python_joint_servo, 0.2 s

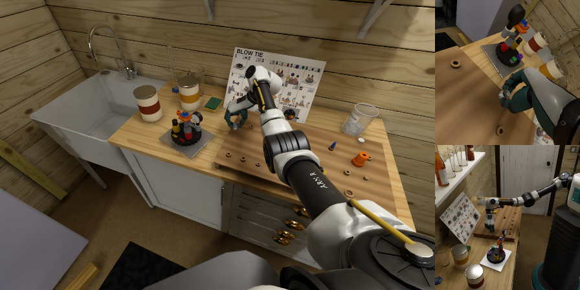R joints 56 19 45 46 -90 -70, 613 -326 991, 0 0 -100, 49 87 0, 17, tips 16 31 124, 23 64 125, 7 62 125, -10 41 61, -21 40 55. Torso joints 447. Base. Head -21 48. Camera 67 -33 1548, 62 -24 -75, -36 -93 0
arm.servo_j([0.973, 0.339, 0.786, 0.808, -1.578, -1.230])
arm.gripper.move(0.017)
arm.move_thumb(0.016, 0.031, 0.124)
arm.move_index(0.023, 0.064, 0.125)
arm.move_middle(0.007, 0.062, 0.125)
arm.move_ring(-0.010, 0.041, 0.061)
arm.move_little(-0.021, 0.040, 0.055)
torso.move(0.447)
base.move(0.000, 0.000, 0.000)
head.move(-0.367, 0.839)

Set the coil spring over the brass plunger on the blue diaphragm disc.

arm.servo_j([0.970, 0.341, 0.811, 0.811, -1.595, -1.213])
arm.gripper.move(0.002)
arm.move_thumb(0.016, 0.038, 0.122)
arm.move_index(0.023, 0.060, 0.124)
arm.move_middle(0.007, 0.057, 0.123)
arm.move_ring(-0.010, 0.041, 0.058)
arm.move_little(-0.020, 0.040, 0.054)
